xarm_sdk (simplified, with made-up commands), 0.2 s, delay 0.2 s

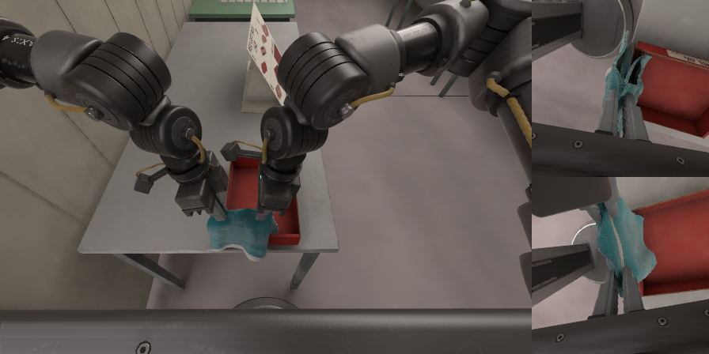R 334 9 1013, -13 24 -96, 99 0 -14, 8. L 334 93 1013, -13 -22 -97, 99 0 -14, 8. Base. Head 0 55. Camera 122 0 1440, 57 0 -82, 0 -100 0
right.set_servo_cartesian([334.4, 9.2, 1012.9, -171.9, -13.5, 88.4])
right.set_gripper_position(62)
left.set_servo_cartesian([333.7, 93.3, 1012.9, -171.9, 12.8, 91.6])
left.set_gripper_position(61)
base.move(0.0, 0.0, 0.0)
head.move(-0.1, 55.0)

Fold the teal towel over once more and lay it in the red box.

right.set_servo_cartesian([350.4, 8.3, 997.2, -170.0, -13.3, 87.9])
right.set_gripper_position(46)
left.set_servo_cartesian([349.3, 94.2, 998.5, -171.8, 12.6, 91.6])
left.set_gripper_position(34)
base.move(-0.1, 0.0, 0.0)
